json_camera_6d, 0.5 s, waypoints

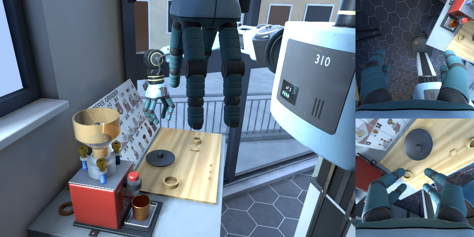R -67 -3 963, 7 95 30, 78 -24 58, 36, tips 19 -26 131, 19 26 131, -19 26 131, -19 -26 131. L 25 -31 308, -3 91 42, -17 -41 89, 112, tips 19 66 131, 19 -66 131, -19 -66 131, -19 66 131. Base. Camera 605, 3 -91 -42
{"right": {"position": [-0.067, -0.003, 0.963], "rotation": [-0.625, -0.190, 0.757, 0.777, -0.244, 0.580], "gripper": 0.036, "thumb": [0.019, -0.026, 0.131], "index": [0.019, 0.026, 0.131], "middle": [-0.019, 0.026, 0.131], "ring": [-0.019, -0.026, 0.131]}, "left": {"position": [0.025, -0.031, 0.308], "rotation": [-0.985, 0.046, -0.167, -0.171, -0.415, 0.894], "gripper": 0.112, "thumb": [0.019, 0.066, 0.131], "index": [0.019, -0.066, 0.131], "middle": [-0.019, -0.066, 0.131], "ring": [-0.019, 0.066, 0.131]}, "base": [0.000, 0.000, 0.000]}

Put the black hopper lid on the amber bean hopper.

{"right": {"position": [-0.061, 0.149, 1.043], "rotation": [-0.617, -0.248, 0.747, 0.786, -0.238, 0.570], "gripper": 0.036, "thumb": [0.019, -0.026, 0.130], "index": [0.019, 0.026, 0.131], "middle": [-0.019, 0.026, 0.131], "ring": [-0.019, -0.026, 0.131]}, "left": {"position": [0.025, -0.031, 0.308], "rotation": [-0.985, 0.045, -0.168, -0.171, -0.415, 0.893], "gripper": 0.112, "thumb": [0.019, 0.066, 0.131], "index": [0.019, -0.066, 0.131], "middle": [-0.019, -0.066, 0.131], "ring": [-0.019, 0.066, 0.131]}, "base": [0.000, 0.000, 0.000]}
